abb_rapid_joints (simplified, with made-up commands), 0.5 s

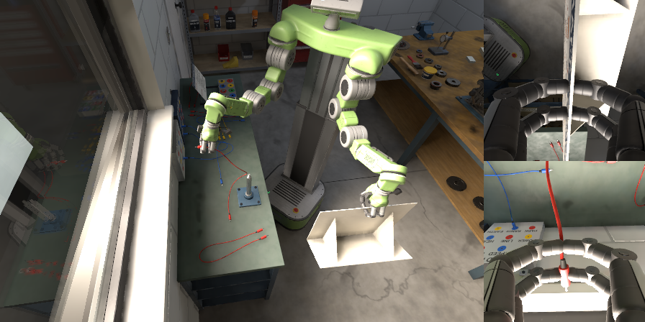R joints -6 25 62 41 99 157 62, 637 -195 367, 21 -19 -96, 67 74 0, 0, tips 19 -6 130, 18 5 130, -18 10 129, -18 -11 128. L joints 46 -18 88 47 112 157 -68, 366 494 240, 0 1 -100, 70 72 1, 0, tips 18 13 129, 18 -2 128, -18 -2 129, -18 13 129. Torso joints 766. Base. Camera 1126 437 1250, -48 -41 -78, -64 77 -1
T_ROB_R: MoveAbsJ [-5.5,25.0,62.4,41.0,98.9,156.9,62.5], v10, fine, tool0;
T_ROB_R: g_MoveTo 0.0;
T_ROB_R: Set_thumb [18.8,-6.3,129.9];
T_ROB_R: Set_index [18.4,4.6,130.0];
T_ROB_R: Set_middle [-18.4,10.2,128.5];
T_ROB_R: Set_ring [-18.4,-10.6,128.4];
T_ROB_L: MoveAbsJ [46.2,-18.1,87.9,46.7,112.2,157.0,-68.4], v10, fine, tool0;
T_ROB_L: g_MoveTo 0.0;
T_ROB_L: Set_thumb [18.4,12.6,129.2];
T_ROB_L: Set_index [18.4,-1.7,128.5];
T_ROB_L: Set_middle [-18.4,-1.8,128.6];
T_ROB_L: Set_ring [-18.4,12.8,129.4];
Set_torso [766.3];
Set_base [0.0,0.0,0.0];

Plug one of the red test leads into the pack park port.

T_ROB_R: MoveAbsJ [2.3,12.0,47.4,62.0,113.9,143.8,69.0], v300, fine, tool0;
T_ROB_R: Set_thumb [18.5,13.2,113.1];
T_ROB_R: Set_index [18.4,-26.3,101.5];
T_ROB_R: Set_middle [-18.4,-19.7,104.5];
T_ROB_R: Set_ring [-18.4,19.4,104.5];
T_ROB_L: MoveAbsJ [46.1,-18.2,88.0,47.1,112.2,156.9,-68.3], v10, fine, tool0;
T_ROB_L: Set_thumb [18.4,2.6,122.5];
T_ROB_L: Set_index [18.4,14.4,114.5];
T_ROB_L: Set_middle [-18.4,14.8,114.1];
T_ROB_L: Set_ring [-18.4,-5.1,116.5];
Set_base [0.1,-0.1,0.0];
